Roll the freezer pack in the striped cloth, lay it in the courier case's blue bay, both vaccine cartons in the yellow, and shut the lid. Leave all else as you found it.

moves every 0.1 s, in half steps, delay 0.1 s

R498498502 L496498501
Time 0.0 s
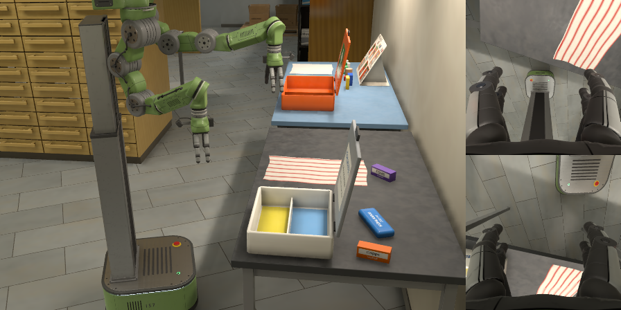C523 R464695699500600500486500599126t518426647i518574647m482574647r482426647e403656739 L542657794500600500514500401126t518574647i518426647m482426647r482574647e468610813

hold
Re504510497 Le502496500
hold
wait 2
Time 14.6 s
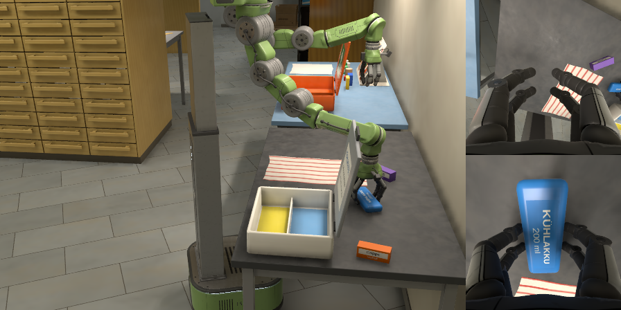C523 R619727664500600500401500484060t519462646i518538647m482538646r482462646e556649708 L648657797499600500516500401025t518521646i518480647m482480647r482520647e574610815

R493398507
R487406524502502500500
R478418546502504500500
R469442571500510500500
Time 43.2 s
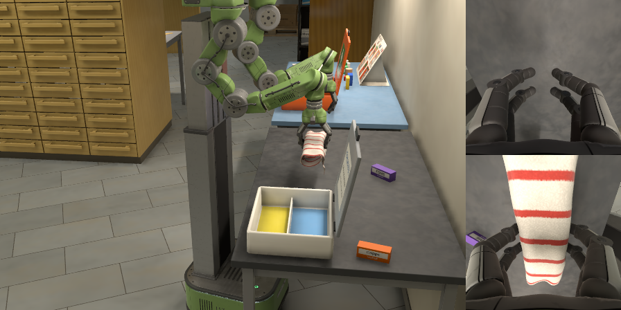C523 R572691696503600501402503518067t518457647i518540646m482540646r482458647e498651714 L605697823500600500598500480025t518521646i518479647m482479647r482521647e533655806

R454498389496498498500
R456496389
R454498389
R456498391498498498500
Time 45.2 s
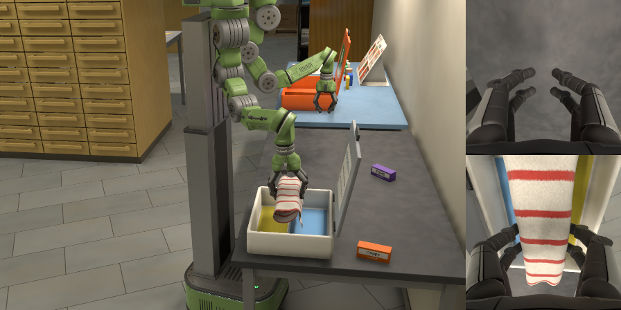C523 R542701621509600499401509514067t518457647i518540646m482540646r482458647e506649691 L605697823500600500598500480025t518521646i518479647m482479647r482521647e533655806

hold
hold
R498496504
hold
hold
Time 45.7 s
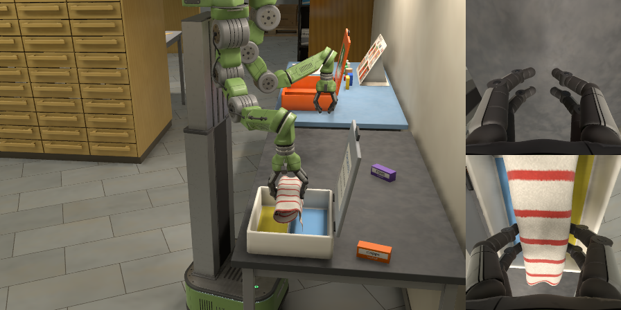C523 R542701621509600499401509514067t518457647i518540646m482540646r482458647e506649692 L605697823500600500598500480025t518521646i518479647m482479647r482521647e533655806

R500496502
hold
hold
hold
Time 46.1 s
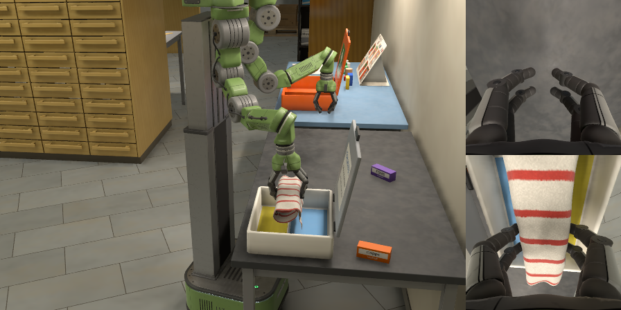C523 R542701621509600499401509514067t518457647i518540646m482540646r482458647e506649692 L605697823500600500598500480025t518521646i518479647m482479647r482521647e533655806

hold
hold
hold
R506526501500502500500
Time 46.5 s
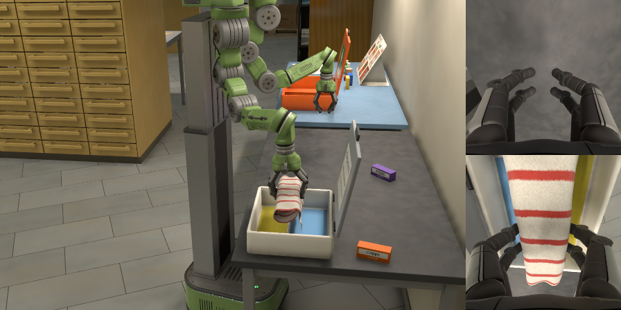C523 R542701621509600499401509514067t518457647i518540646m482540646r482458647e506649692 L605697823500600500598500480025t518521646i518479647m482479647r482521647e533655806

R514556498
R521570497500502500500
R527564493
R539546495
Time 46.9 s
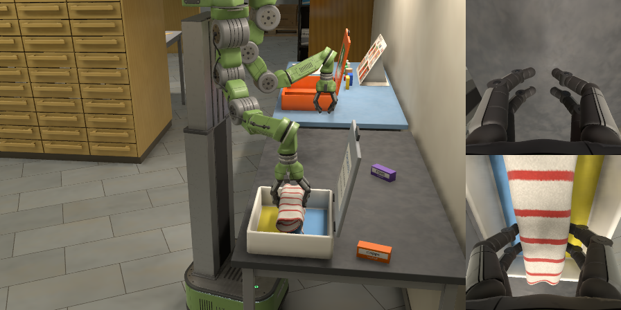C523 R545713620508600499402508516067t518457647i518540646m482540646r482458647e508653690 L605697823500600500598500480025t518521646i518479647m482479647r482521647e533655806

R549526492
R555516493
R553518495
R537532497
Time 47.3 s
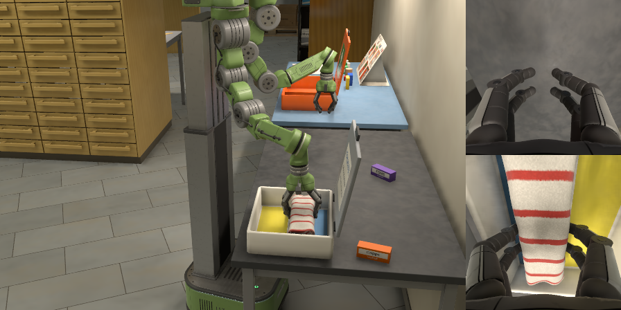C523 R555719618508600499402508516067t518457647i518540646m482540646r482458647e512652686 L605697823500600500598500480025t518521646i518479647m482479647r482521647e533655806

R516548498
R504542501
R498524502i500467492r500533492
R498508502t500517498i500476496m500476496r500525496
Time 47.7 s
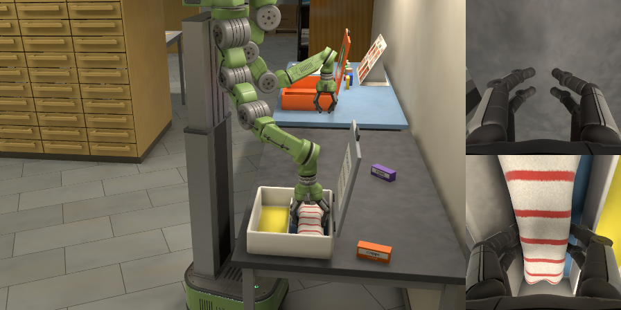C523 R560728617508600499402508516067t518457647i518540646m482540646r482458647e515653683 L605697823500600500598500480025t518521646i518479647m482479647r482521647e532655806

R498506504t500505500i500493500m500493500r500508500
Rt500496500i500506500m500506500r500496500
Rt500495500i500508500m500508500r500494500
Rt500494500i500508500m500509500
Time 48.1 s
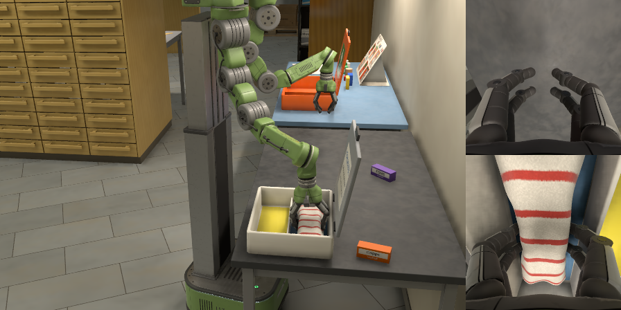C523 R560729617509600499402509516070t518456647i518542647m482542647r482456647e515653683 L604697823500600500598500480025t518521646i518479647m482479647r482521647e533655806

Rm500506500
Rt500495499
Ri500505499m500506499
R498482502i500506499
R496448501t500494499m500507499r500497499
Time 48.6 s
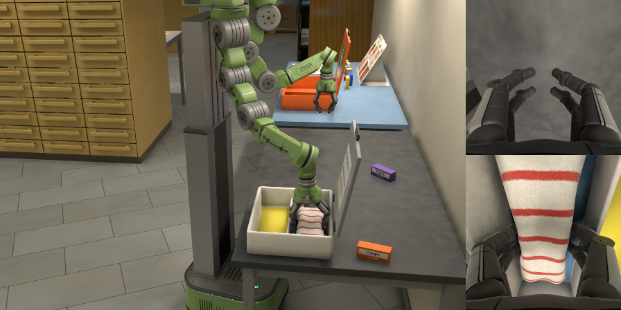C523 R560729617509600499402509516074t518454647i518544647m482544647r482454647e515653683 L605697823500600500598500480025t518521646i518479647m482479647r482521647e533655806

R494420501t500495499i500507499m500507499
R491412505t500501500i500503500m500503500r500497499
R491414505t500503500i500498500m500498500
R492414503r500501500
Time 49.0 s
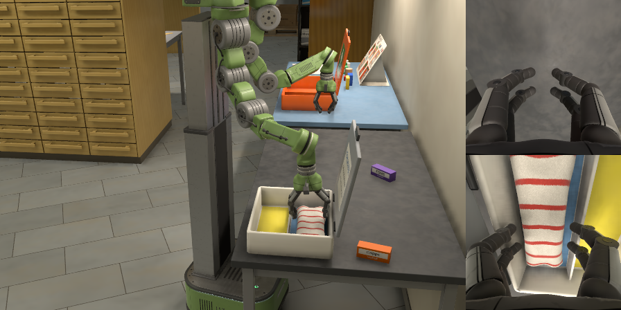C523 R559713618509600498402509516085t518450646i518551646m482551646r482451646e513651685 L604697823500600500598500480025t518521646i518479647m482479647r482521647e532655806

R494430501
R496462501
hold
hold
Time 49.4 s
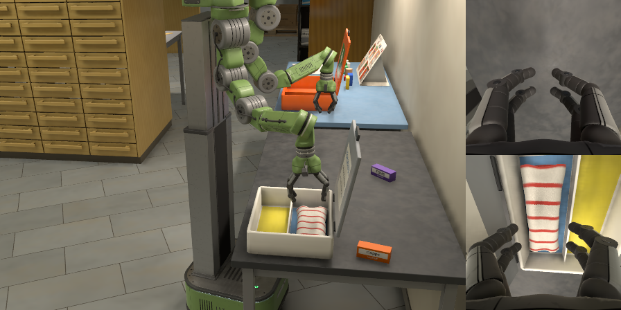C523 R558702618509600498402509516080t518452646i518548646m482548646r482452646e513648685 L605697823500600500598500480025t518521646i518479647m482479647r482521647e533655806

hold
B500498495
B499495485
B499491472
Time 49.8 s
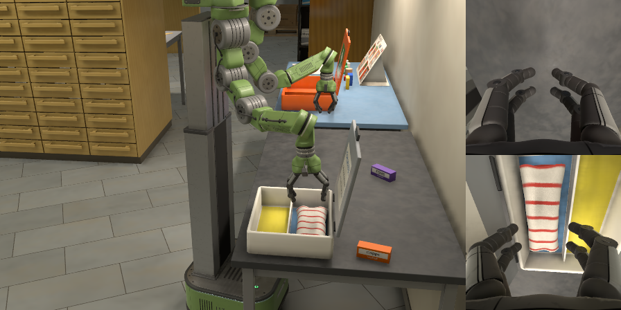C523 R557702618509600499402509516080t518452646i518548646m482548646r482452646e513648684 L605697823500600500598500479025t518521646i518479647m482479647r482521647e533655806

B499487460
B498483449
B497479440
B497477433
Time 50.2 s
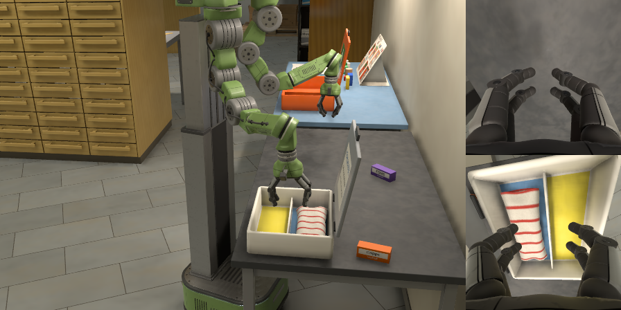C523 R538702608508600497404509527080t518452646i518548646m482548646r482452646e501648679 L608697807500600500595500469025t518521646i518479647m482479647r482521647e534655797

B496475427
B496475423
B496474420
B496474420
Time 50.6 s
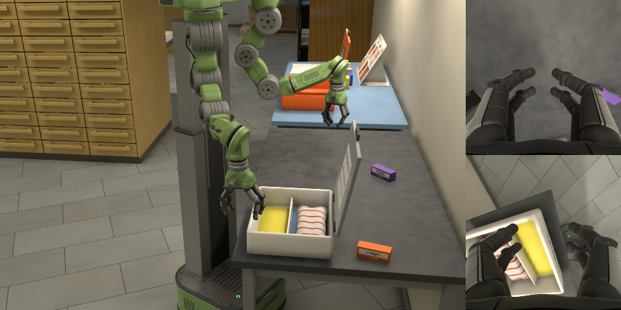C523 R498702593508600496412509546080t518452646i518548646m482548646r482452646e477648671 L608697773500600500586500450025t518521646i518479647m482479647r482521647e534655780

B495474422
R500498502 B496475426
B497477432
B497479439
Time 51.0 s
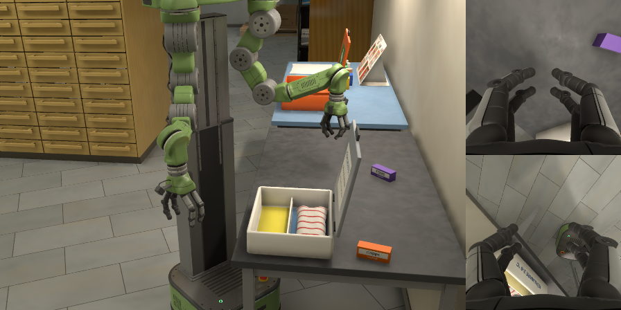C523 R447702588507600494426509567080t518452646i518548646m482548646r482452646e443648668 L598697734500600500571500429025t518521646i518479647m482479647r482521647e528655758

B497483448
B498486458
B499490470
B500494482
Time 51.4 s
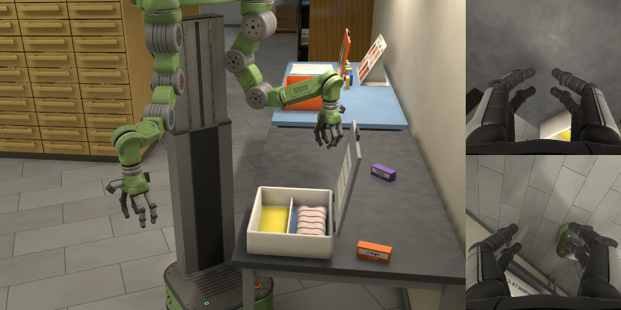C523 R418702590506600493437509577080t518452646i518548646m482548646r482452646e428648670 L589697714500600500560500420025t518521646i518479647m482479647r482521647e523655748

hold
hold
hold
hold
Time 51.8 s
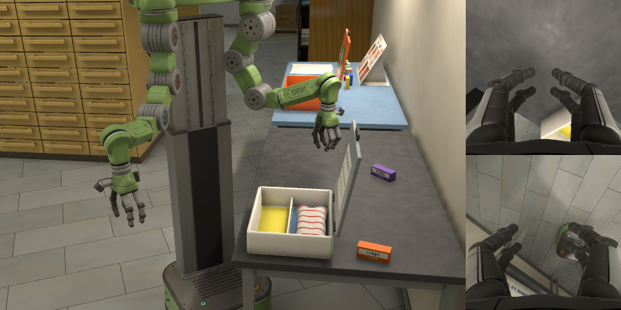C523 R414702591505600493438509578080t518452646i518548646m482548646r482452646e427648671 L588697711500600500558500419025t518521646i518479647m482479647r482521647e523655747

hold
hold
L535500507500472500500t500504500i500496500m500496500r500504500
L573506514500444500500t500510500i500491500m500490500r500510500
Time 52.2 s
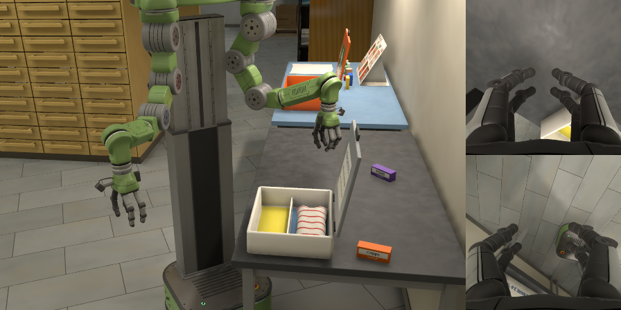C523 R414702591505600493438509578080t518452646i518548646m482548646r482452646e427648671 L588697711500600500560500420026t518521646i518479647m482479647r482521647e525656746

L595512516500432500500t500515500i500486500m500486500r500515500
L595514516500432500500t500511500
L592512518500432498500
L588510520500432498500i500497500m500497500
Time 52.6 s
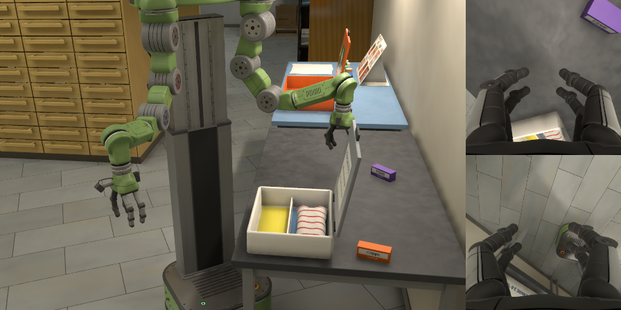C523 R415702591505600493438509578080t518452646i518548646m482548646r482452646e427648670 L607700714499600500590501457053t518535646i518466647m482466647r482534647e540657741

L586510517500432498500
L588512518500432498500
L589512516500432498500
L587512515500432498500
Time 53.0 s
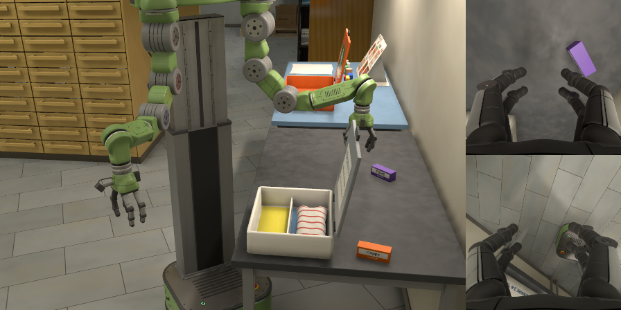C523 R414702591505600493438509578080t518452646i518548646m482548646r482452646e427648671 L626702717499600500600501505055t518536646i518465647m482465647r482536647e556655738

L581512515500432498500
L571516513498436498500
L555528509498452498500
L541540507500472498500
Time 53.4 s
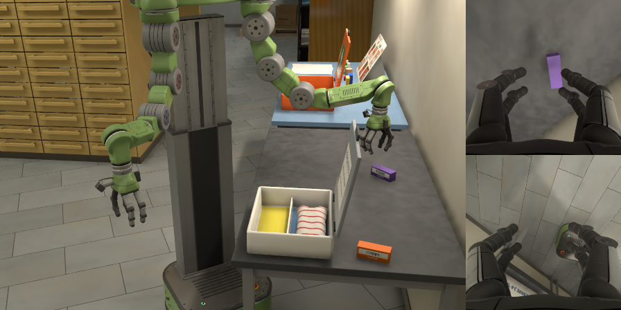C523 R415702591505600493438509578080t518452646i518548646m482548646r482452646e427648671 L643706720499600500586501550055t518536646i518465647m482464647r482536647e569651737

L524532505501488496500
L512516504501496496500
L502506502500498498500
hold
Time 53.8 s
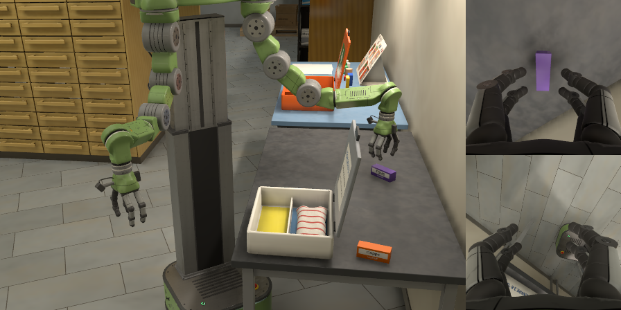C523 R415702591505600493438509578080t518452646i518548646m482548646r482452646e427648671 L648711721500600500582500558055t518536646i518465647m482464647r482536647e572650737

hold
hold
hold
L498500500
L498502500
